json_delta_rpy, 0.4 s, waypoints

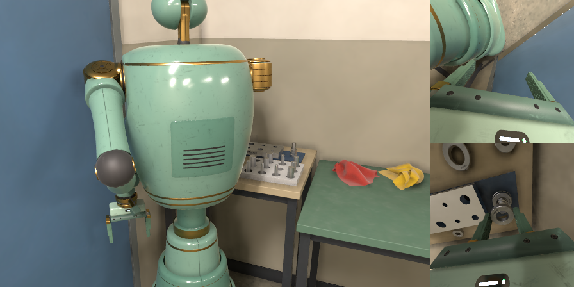R 619 -257 947, 8 -6 -100, 64 77 0, 47. L 34 205 775, 0 0 -100, 0 100 0, 110. Base. Camera -1053 256 1448, 90 -29 -31, -31 -95 0

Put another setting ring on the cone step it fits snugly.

{"right": {"position": {"x": 0.1, "y": 1.5, "z": -21.0}, "rotation": {"roll": 0.0, "pitch": -0.1, "yaw": -0.1}, "grip": 0.34}, "left": {"position": {"x": -0.1, "y": 0.1, "z": 0.0}}}
